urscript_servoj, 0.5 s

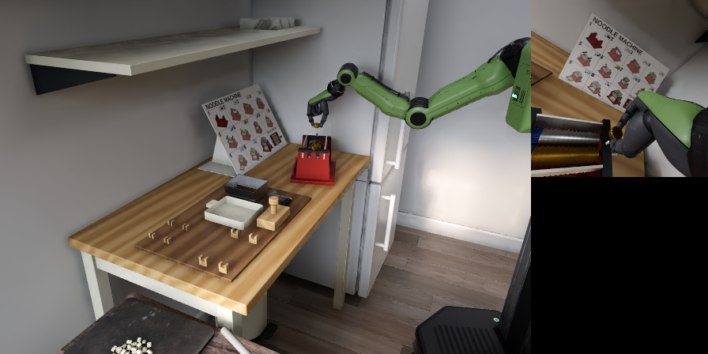R joints 47 17 74 -86 20, 683 -332 998, 1 1 -100, 88 -48 0, 9, tips 15 30 124, 16 63 125, 6 45 62, -10 43 55. Torso joints 730. Base. Camera 666 1217 1467, 13 -90 -41, -99 -14 0
servoj([0.8127, 0.2908, 1.2958, -1.5091, 0.3510])
rq_move(231)
set_thumb([0.015, 0.030, 0.124])
set_index([0.016, 0.063, 0.125])
set_middle([0.006, 0.045, 0.062])
set_ring([-0.010, 0.043, 0.055])
set_torso([0.730])
set_base([0.000, 0.000, 0.0000])

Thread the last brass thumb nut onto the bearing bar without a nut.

servoj([0.7742, 0.2971, 1.2956, -1.4735, 0.3834])
rq_move(255)
set_thumb([0.016, 0.043, 0.120])
set_index([0.017, 0.051, 0.121])
set_base([0.000, 0.000, -0.0003])
